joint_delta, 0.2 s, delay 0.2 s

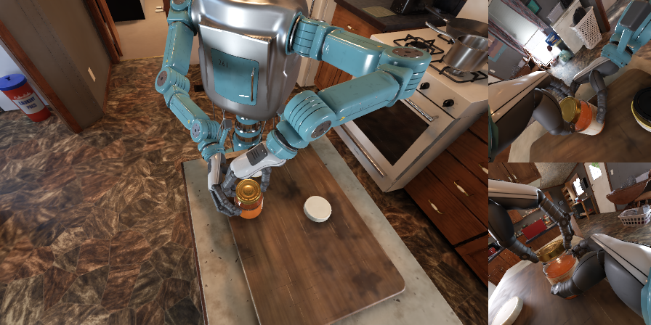R joints 64 -13 -68 60 16 -25 110, 563 279 73, 1 94 -34, 100 -1 0, 69, tips 17 5 125, 20 91 125, 4 88 125. L joints 114 60 -103 93 104 -54 -11, 560 281 126, 0 0 -100, -75 66 0, 48, tips -5 -16 121, 24 -75 125, 7 -83 125. Torso joints 287. Camera 818 404 576, -55 -28 -79, -48 88 2

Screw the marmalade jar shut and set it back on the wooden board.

R509521490527514494505527t499484499i501516499m500518500 L499499500499499503504488t520467495i498513497m499516497 T499
